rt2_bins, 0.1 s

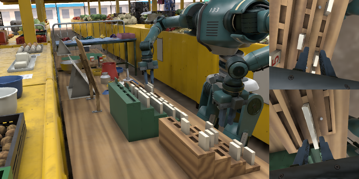R 309 -288 119, 0 17 -99, -100 0 0, 25. L 269 379 125, 0 -18 -98, -100 0 0, 26. Base. Camera 822 1102 516, -28 -92 -29, -95 30 -5

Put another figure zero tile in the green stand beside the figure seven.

0 128 128 128 128 128 128 197 122 139 119 128 128 128 195 128 128 128
